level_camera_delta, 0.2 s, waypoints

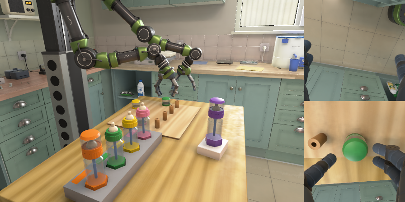R 71 329 1047, 0 100 0, -92 0 38, 57, tips 0 -38 145, 12 36 147, -12 37 146. L 203 367 1301, 0 100 0, -96 0 26, 126, tips 0 75 145, 12 -74 147, -12 -74 147. Base. Camera 1262, -1 33 94, 100 2 0

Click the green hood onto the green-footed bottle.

R500522500500500500501t500500500i500500500m500501500 L500500499500500500500 B499500500
